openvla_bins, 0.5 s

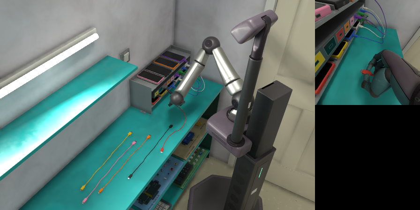R 92 -8 2034, -38 47 80, 63 -50 60, 2, tips 18 34 106, 18 58 108, 6 45 63, -10 43 56, -22 42 51. Base. Camera 2165, 1 -77 -64

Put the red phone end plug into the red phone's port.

91 129 136 128 116 120 0 128 128 128 128 128 128 128 128 128 128 128 128 128 128 128 128 128 128
